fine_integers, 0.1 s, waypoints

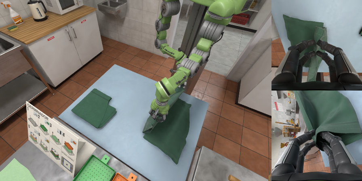R 236 243 976, 51 75 -43, -1 -49 -87, 0, tips 20 -8 148, 18 6 148, -18 6 148, -18 -9 148. L 576 393 1058, 1 1 -100, 49 -87 0, 0, tips 19 5 146, 18 -11 145, -18 -8 145, -18 6 146. Base. Camera 881 665 1764, -32 -55 -77, -87 50 1
23568,24334,97649,-20309,3366,-5468,0,1965,-844,14779,1842,605,14798,-1842,567,14800,-1842,-904,14754,57606,39338,105794,-30372,-7924,-221,18,1888,505,14580,1842,-1113,14545,-1842,-847,14466,-1842,595,14626,0,0,0

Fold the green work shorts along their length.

23265,25254,97443,-20496,2627,-5838,0,1878,2355,12780,1842,-3599,11698,-1842,-3634,11689,-1842,3282,11758,57141,40710,105381,-30384,-8088,-67,0,1874,-1966,13005,1842,2550,12272,-1842,2573,12284,-1842,-3066,11956,-37,-70,-1
